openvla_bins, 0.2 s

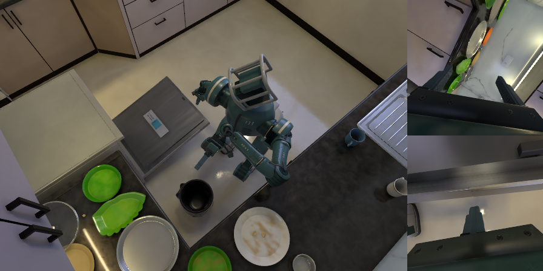R -53 -274 2246, -29 63 72, -71 -65 28, 0. L -23 139 1198, -62 78 0, -5 -4 -100, 98. Base. Camera 2158, 0 -43 -90

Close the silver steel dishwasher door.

130 130 132 127 137 131 0 128 128 128 128 128 128 228 128 128 128
